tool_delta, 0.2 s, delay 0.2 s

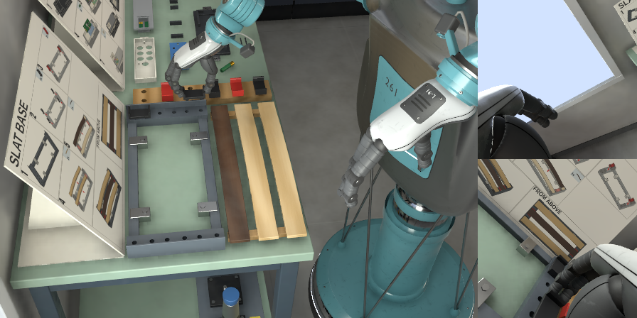R -82 873 1044, 1 100 0, -99 1 -12, 41, tips 15 19 124, 21 75 125, 4 76 125. L 192 564 515, 0 100 0, 89 0 46, 96, tips 15 12 123, 21 -106 124, 4 -106 125. Base. Camera 961, 1 72 69, 100 -2 0

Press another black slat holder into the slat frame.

R499502510500500499485t504541484i499471491m501484496 L500500500 B500500500
